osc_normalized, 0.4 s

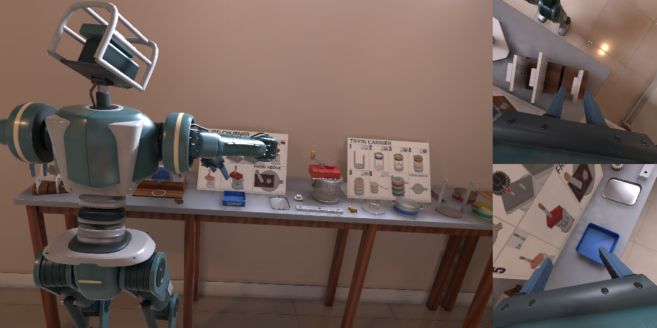R 453 -321 125, 33 -41 -85, -77 -63 1, 88. L 424 452 79, -23 -7 -97, -32 95 0, 34. Base. Camera -921 -374 690, 94 -4 -35, -1 -100 8

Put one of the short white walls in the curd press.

[0.000, 0.000, 0.000, 0.000, 0.000, 0.000, -0.59, -0.003, -0.004, -0.053, 0.000, 0.000, 0.000, 0.39, 0.000, 0.000, 0.000]
